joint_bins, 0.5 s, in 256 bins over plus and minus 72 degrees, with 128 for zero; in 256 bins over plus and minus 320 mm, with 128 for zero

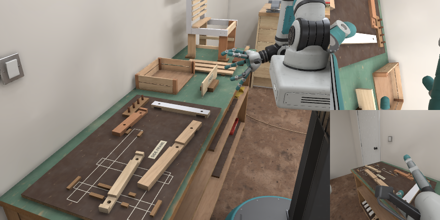R joints 83 38 138 83 72 -106, 329 -258 242, 92 21 -32, 31 -90 31, 134, tips 0 -75 147, 113 -37 129, 44 61 147, -44 61 147, -113 -37 129. Torso joints 783. Base. Camera 308 1106 743, 22 -85 -47, -97 -23 -3

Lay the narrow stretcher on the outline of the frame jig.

99 115 126 105 114 168 161 128 132 128 128 128 128 124 122 128 132 122 128 128 128 128 128 128 128 128
